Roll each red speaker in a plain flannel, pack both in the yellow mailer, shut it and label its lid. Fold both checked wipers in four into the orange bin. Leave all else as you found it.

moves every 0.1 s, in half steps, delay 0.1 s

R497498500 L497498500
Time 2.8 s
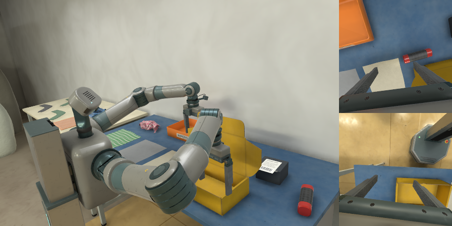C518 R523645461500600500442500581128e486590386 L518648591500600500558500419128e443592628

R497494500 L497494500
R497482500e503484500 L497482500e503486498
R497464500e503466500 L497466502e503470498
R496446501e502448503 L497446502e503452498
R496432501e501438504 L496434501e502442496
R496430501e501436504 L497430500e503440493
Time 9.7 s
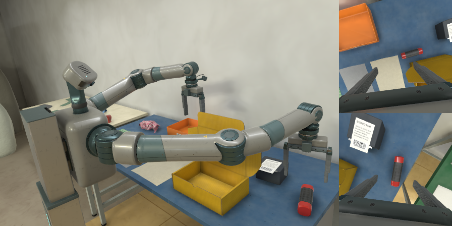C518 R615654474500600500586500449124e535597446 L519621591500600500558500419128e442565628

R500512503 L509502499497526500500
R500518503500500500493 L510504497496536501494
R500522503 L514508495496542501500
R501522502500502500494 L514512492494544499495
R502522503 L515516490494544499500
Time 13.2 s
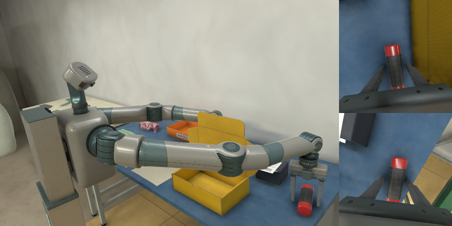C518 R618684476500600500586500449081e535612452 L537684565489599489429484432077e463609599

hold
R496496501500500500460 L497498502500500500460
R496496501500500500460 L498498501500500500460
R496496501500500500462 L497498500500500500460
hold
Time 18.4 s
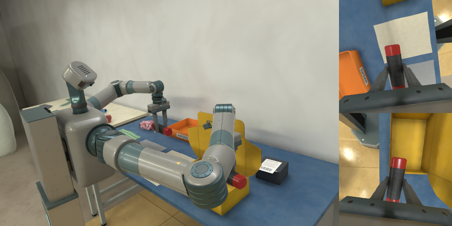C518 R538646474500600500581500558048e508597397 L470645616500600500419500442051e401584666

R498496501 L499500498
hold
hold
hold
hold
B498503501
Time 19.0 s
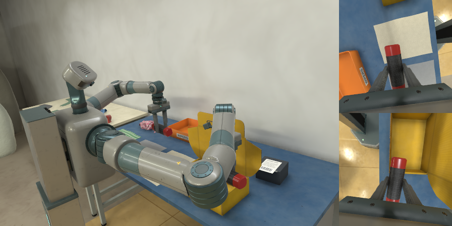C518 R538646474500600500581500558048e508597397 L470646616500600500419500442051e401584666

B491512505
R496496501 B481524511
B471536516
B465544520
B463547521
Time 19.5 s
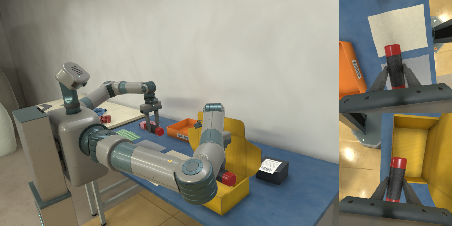C518 R526646483500600500579500561048e501597403 L453646622499600500421499439051e386584670

B465545520
B469538517
B477528513
B487516508
hold
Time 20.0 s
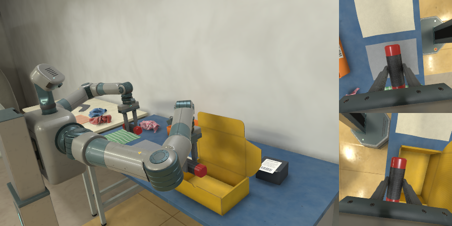C518 R502645499501600500575500566048e482598418 L421645633500600500425500434051e351584676

hold
R503500498
hold
R492490499500500500500
hold
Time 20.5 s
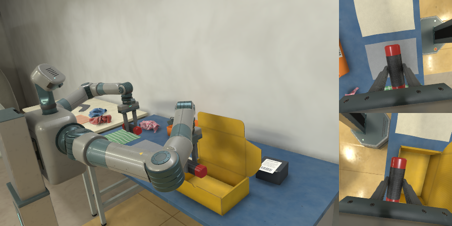C518 R503646499500600500575500566048e481598419 L422646633499600500425500434051e349584677

hold
R498498501
R498498501
hold
L496496501
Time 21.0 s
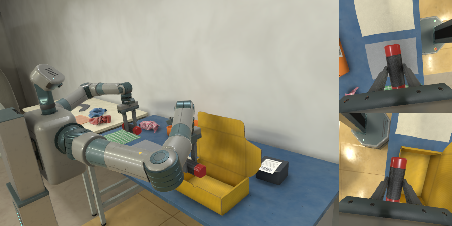C518 R503646499500600500575500566048e481598419 L421646633500600500425500434051e348584677

hold
hold
R490496520 L497504500
R480496541 L496512501498500501500
R467498570 L494524502497500502500
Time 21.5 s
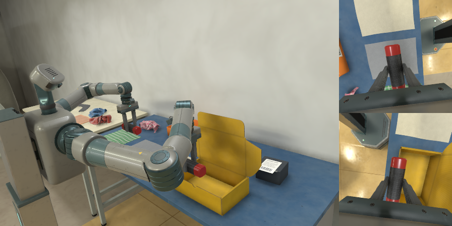C518 R502646500500600500575500566048e481598420 L421646633500600500425500434051e348584677

R457500592 L493530505495500503500
R451502604 L492536506496500505500
R450502609 L492536506
R451504606 L493536505498500504500
R452506605e551506606 L495536503497500502500
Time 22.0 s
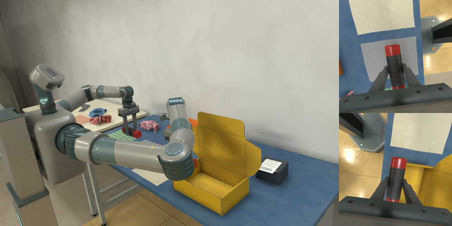C518 R494647519500600500575500566048e490599434 L420653634497600497425496434051e348588677

R453508602 L494538502495500503500
R454510601502498499500 L492538503495500503500
R456512600 L492538503496500505500
R456514597 L494536502
R458516596 L494536502498498504500
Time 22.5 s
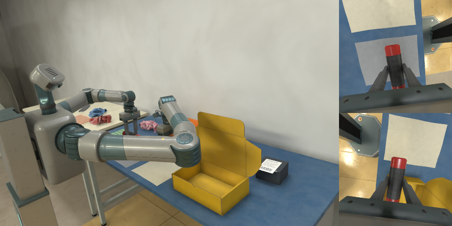C518 R485649539500600500575500566048e499601456 L419661635494600495425492434051e348594678

R458516596 L496536501495498503500
R458522596 L496536501495500503500
R457528602e511516615 L496536501495500503500
R457540605e506522616 L496536501496500505500
R455550606e500528618 L496538501
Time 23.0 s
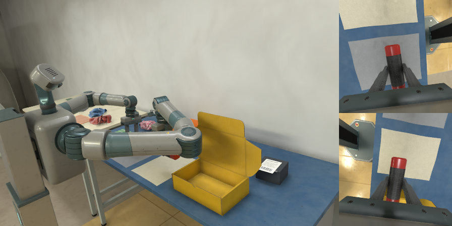C518 R476654559500600500575500566048e503604478 L419669635491599492426488434051e348599678

R457562602e494538612 L497538500498500504500
R461568594e491544597 L496536498497500502500
R468576576e486548581 L496536498
R475580557e486552559 L496536498
R483580534e489548533 L497534500
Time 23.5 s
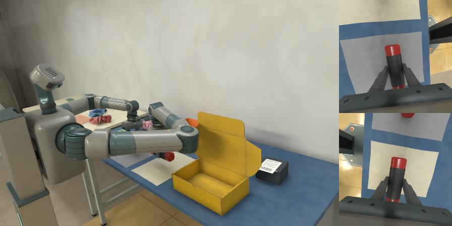C518 R469668578500600500575500566048e501611499 L418677635489599490426485434051e349603677

R492576516 L499530498
R496566505 L500522497e509510496
R499554498 L499516498
R499532498 L499510498
hold
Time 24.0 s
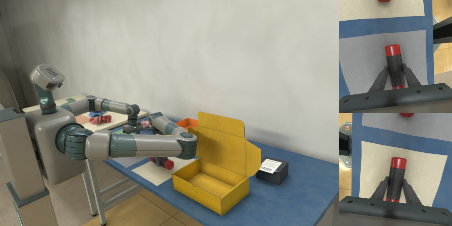C518 R467682581500600500575500566048e499620503 L418683635489599490426485434051e349606677

R499502498
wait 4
R500496497 L500496497
hold
hold
hold
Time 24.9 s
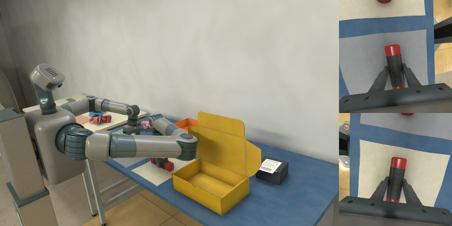C518 R467684581500600500575500566048e499621502 L419684635489599490426485434051e349607677

hold
R499498498500500500517 L499496498500500500516
hold
L499498498
hold
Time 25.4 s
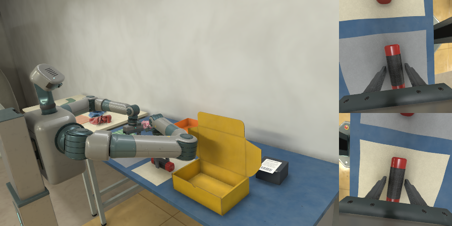C518 R467684581500600500575500566065e499621502 L419683635489599489426485434067e349607677

hold
hold
hold
R497480500 L501472502
R497458500 L506446505
R497432500 L509420509
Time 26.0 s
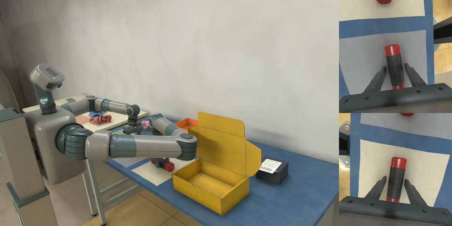C518 R467683581500600500575500566065e499621502 L419682635489599489426485434067e349606677

R498420497 L508414504500500500497
R498430497 L506434491502500499500
R500450493500500500494 L504460475505500497493
R498474477 L506486447507500493500
R497486458500500500492 L510496421509500491493e541490485
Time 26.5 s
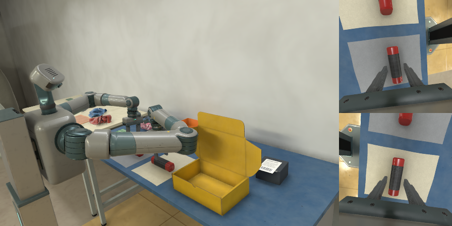C518 R467670580500600500575500566059e500614503 L420669634490599491426486434059e350600677

R493494431 L514498392507500490500
R492498413500500500491 L516498374509500491493
R488500400 L515500362509500491500
R487500399498500501495 L516500361506500491494
R484502408 L517502368506500491500
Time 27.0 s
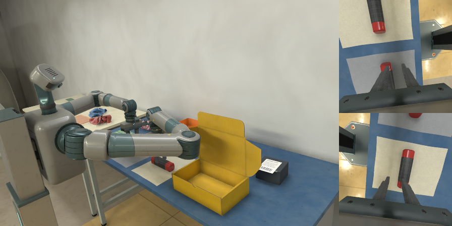C518 R466670566500600501575499566037e502613491 L424669612496600497426495433039e362598672

R482508422498500501496 L515504379504500492496
R480522433 L516518391
R478536442500500500497 L514534402500500497497
R478546449 L515548414
R479552456 L512554427e554538452
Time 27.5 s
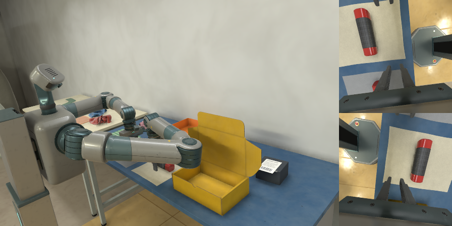C518 R463673551500600501575500567030e501615476 L428673589500600500426500433032e381600661

R481548467 L510552441e543532460
R485538476 L506542457e531528468
R490522485 L503526473
hold
hold
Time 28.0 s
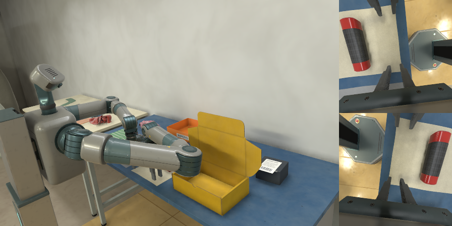C518 R461682545500600501575500567030e500620470 L431682579500600500426500433032e390606653

hold
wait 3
R497500502
L497498502
hold
R498498501
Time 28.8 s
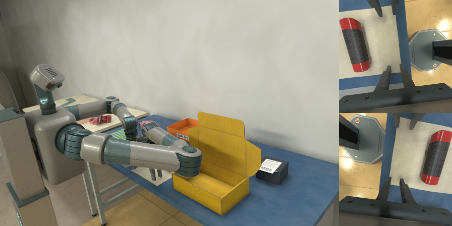C518 R461682545500600501575500567030e500620470 L431682579500600500426500433032e390607653

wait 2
R497502500 L497504500
R497510500 L497512500
R497520500 L497520500
R497526500 L497526500
R497524500 L497524500
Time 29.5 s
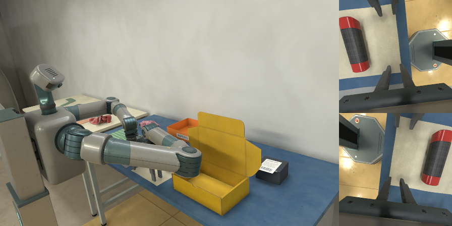C518 R461684545500600501575500567030e500621469 L431684579500600500426500433032e390608653

R496518501 L496520498
hold
hold
R497502500500500500497 L498500501500500500497
L498500501500500500496
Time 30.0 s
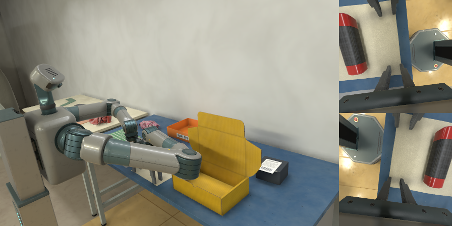C518 R461687545500600501575500567030e499623469 L430687579500600500426500433032e390610653

hold
hold
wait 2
R498502501500500500493 L498500501500500500494
R501502502500500500490e501492504 L501500502500500500490
R502502503e501494504 L502500503
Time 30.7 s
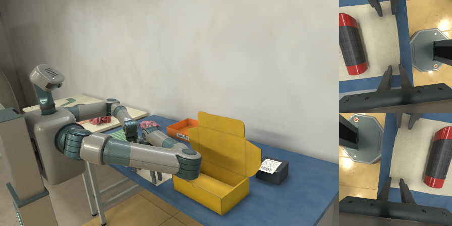C518 R461687545500600500575500566021e499623469 L430687579500600500426500433022e390610653

R502502503499500498492 L503500505500500500492
R503502505 L503500505
R502502503500500500497 L505500507500500500497
R503502505500500500500 L505500507
R503502505500500500495 L505500507500500500495
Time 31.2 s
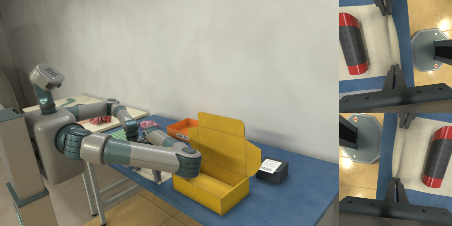C518 R462687546500600500575500567006e499622470 L431687579500600500426500433005e390610653

R503502505 L503500505
R503502505 L503500505
hold
R501502502
hold
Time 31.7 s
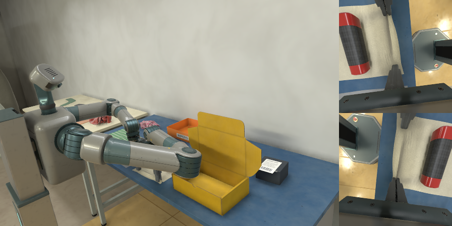C518 R462687546500600500575500567002e499622470 L432687580500600500425500433000e390610653

hold
L500492500
L499486498500500500540
L499484496500500500540
L497488495500500500539
L498494497
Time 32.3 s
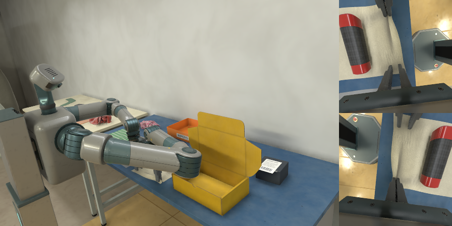C518 R463687546500600500575500567002e499622470 L433686580500600500426500433036e390609653

L497500500
L498506501
L497510500
L497512500
L497510500
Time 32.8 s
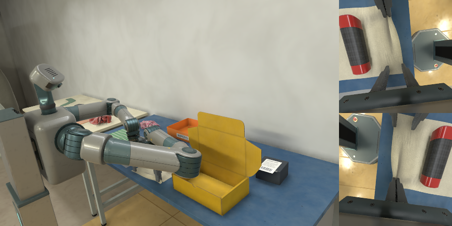C518 R463687546500600500575500567002e499622470 L433686580500600500426500433044e390609653

hold
hold
hold
L500502500500500500493
L501502502500500500490
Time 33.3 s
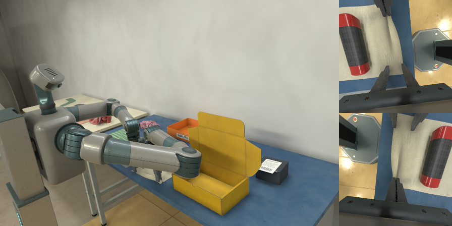C518 R463687546500600500575500567002e499622470 L432687580500600500426500433044e390610652

L501502502500500500490
L501502502500500500492
L500502503
L500502503500500500494
L501502504
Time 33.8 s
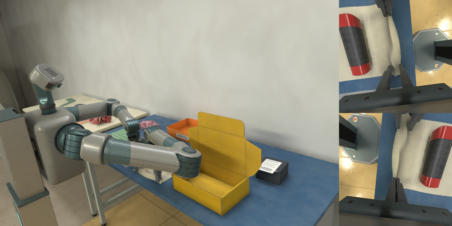C518 R463687546500600500575500567002e499622470 L433687580500600500426500433021e390610652

L502502503500500500495
hold
L502502503500500500494
hold
L500502503500500500497
